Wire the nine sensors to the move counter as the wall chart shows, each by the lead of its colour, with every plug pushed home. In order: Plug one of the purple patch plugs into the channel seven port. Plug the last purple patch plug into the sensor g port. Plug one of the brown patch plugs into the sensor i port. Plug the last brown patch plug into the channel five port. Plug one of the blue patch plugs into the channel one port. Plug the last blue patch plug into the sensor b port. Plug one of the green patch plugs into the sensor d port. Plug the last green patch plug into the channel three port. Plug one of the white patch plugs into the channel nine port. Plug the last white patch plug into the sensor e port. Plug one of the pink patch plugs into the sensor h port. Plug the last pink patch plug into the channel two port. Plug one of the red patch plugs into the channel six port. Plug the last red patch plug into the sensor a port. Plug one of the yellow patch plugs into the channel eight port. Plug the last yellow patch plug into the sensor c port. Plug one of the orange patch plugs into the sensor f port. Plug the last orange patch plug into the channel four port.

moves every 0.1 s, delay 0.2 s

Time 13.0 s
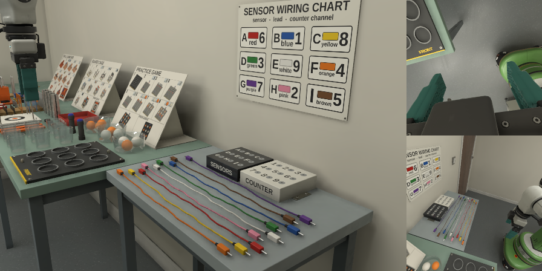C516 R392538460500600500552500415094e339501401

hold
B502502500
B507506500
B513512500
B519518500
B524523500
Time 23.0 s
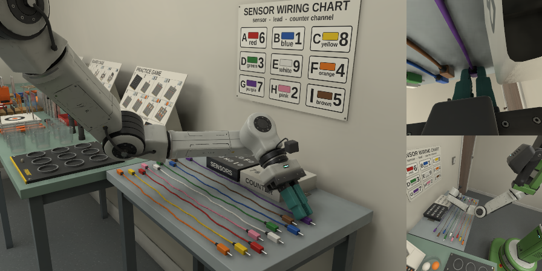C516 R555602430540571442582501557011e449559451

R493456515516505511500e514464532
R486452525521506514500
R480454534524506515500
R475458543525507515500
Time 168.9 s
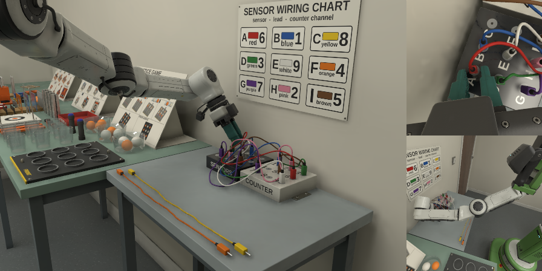C516 R526585525549585479460500408021e437526482

R490468469505488518500
R492476462506483525500e498466512
R493481455506479528500
R493484450504477528500
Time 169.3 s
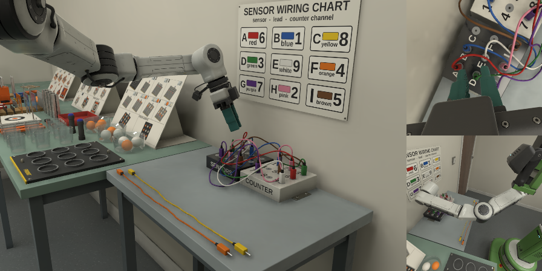C516 R522572512530595492476499403021e428518487

R494489444501476527500
R495492440499474526500e542485493
R496495438497473524500e543495489
R496498436494472522500e539496488
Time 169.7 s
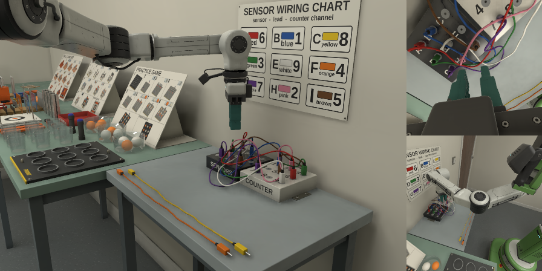C516 R519566486489599498517500401021e441508487

R496502435492471521500e533491489
R497503436491470519500e527493490
R497506437489469516500e517508491
R497508438488468514500e506523492
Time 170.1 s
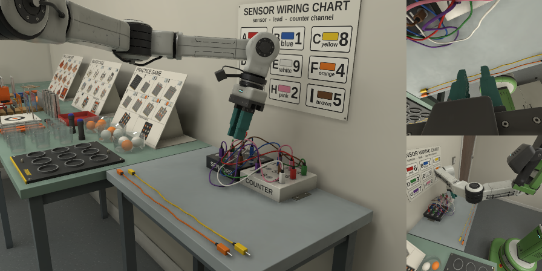C516 R517568459467592478556500417021e454506482

R497510440487467512500e495535493
R498512443487467510500e485540494
R498513446487467507500e475542495
R498514449487466505500e466547493
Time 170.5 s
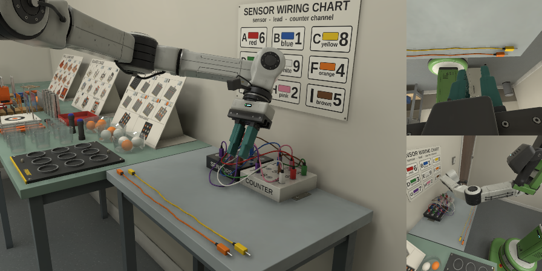C516 R516572438469581451585500447021e453518480

R499515454487465503500e458552489
R499516458487465502500e452552485
R499517462488465500500e448549481
R499517466489465499500
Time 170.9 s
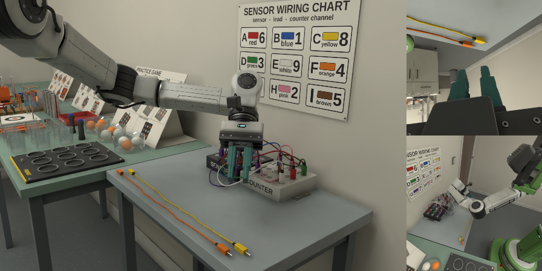C516 R514579416500567426600500500021e436538476

R500517471490465498500
R500517476492467497500
R500519480494472497500e454530465
R500520484496480497500
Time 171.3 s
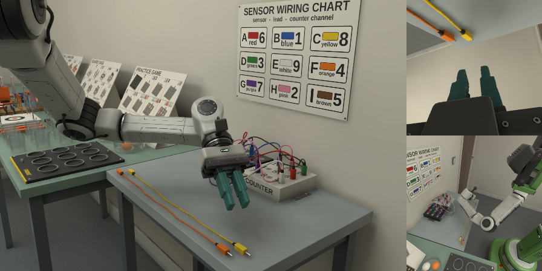C516 R514586405535558426590500543021e413557463

R499519489
R499515494500497500500
R500509498
hold
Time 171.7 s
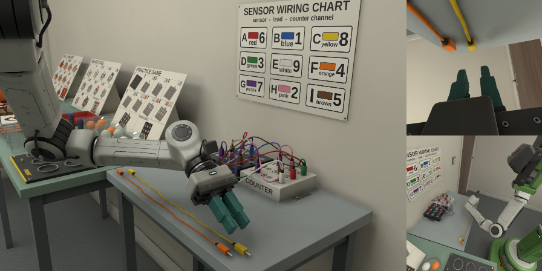C516 R514593400549554432581500559021e404563454

R500500500500501500500
hold
hold
R501505502500499500497
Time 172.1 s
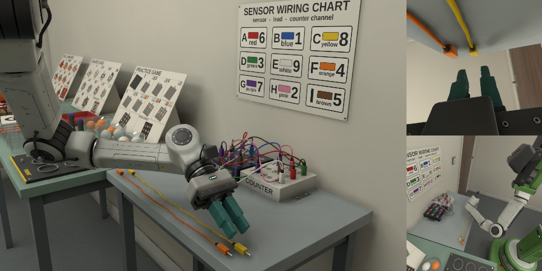C516 R514594400549555432581500558021e404563454

R503511503
R502515501500499500507
R501515500
R500511500
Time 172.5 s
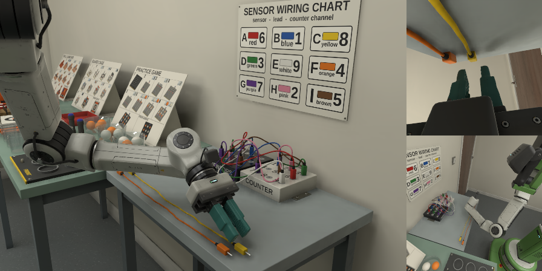C516 R515598401550554432581500559018e404565452

R500507500
hold
hold
R500500501500500500482
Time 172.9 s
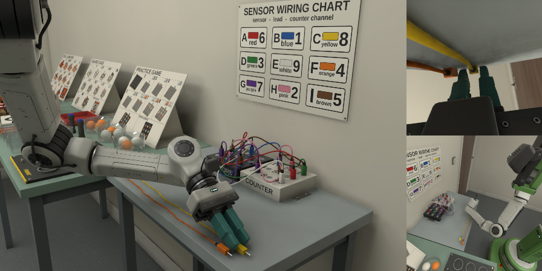C516 R515602401550554433580500559018e404566451

hold
hold
hold
hold
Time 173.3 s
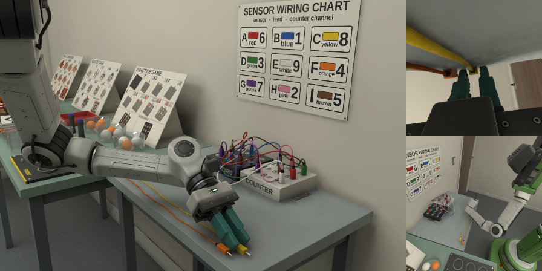C516 R515602401550554433580500559015e404566451

hold
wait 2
R500491501501501501500
R501481503503503502500
R503467511510508507500
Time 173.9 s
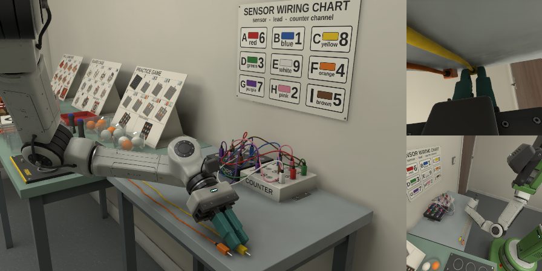C516 R515601401550555433580500559011e404565452

R507457521517514511500e550454556
R511453532522517512500e563437559
R514454540523518511500e563430549
R515458548523517509500e556429536
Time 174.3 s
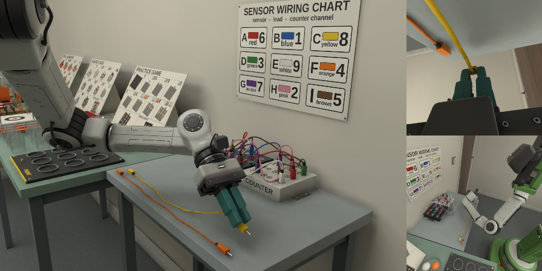C516 R517587408533571438588500547011e423547472

R516463553524517508500
R516467557525517506500
R516471560526518505500
R515476562528519503500e527443505
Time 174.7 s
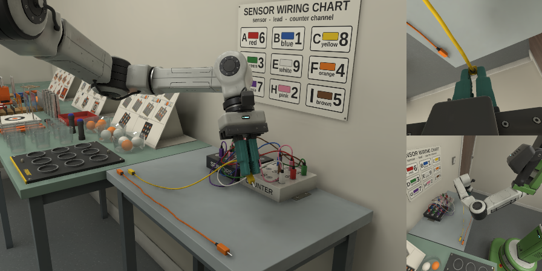C516 R524570429509592462597500523011e444519483

R514481560528519501500e521448502
R511488552526517500500
R509493542522514499500
R506498530514509499500
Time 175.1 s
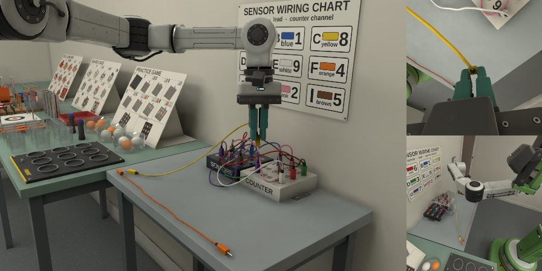C516 R531559456501600503600500493011e453498484

R503500520
R501501511
hold
hold
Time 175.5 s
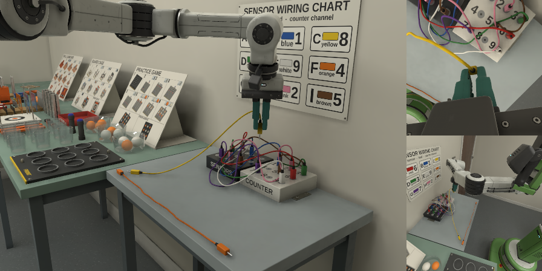C516 R532559466502599515599500485011e454494484

hold
hold
hold
R505499503504500499500
R511499506508500499500
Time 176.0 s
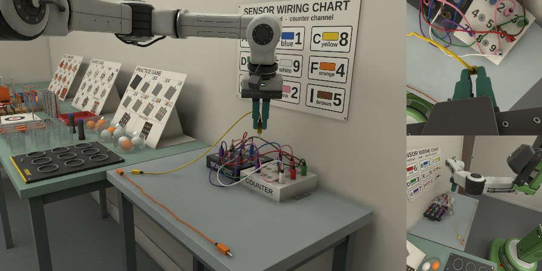C516 R532559466502599515599500485011e454494484

R514501506512500498500
R514504506515500498500
R513509504516500497500e519493490
R510515503517500497500e519495490
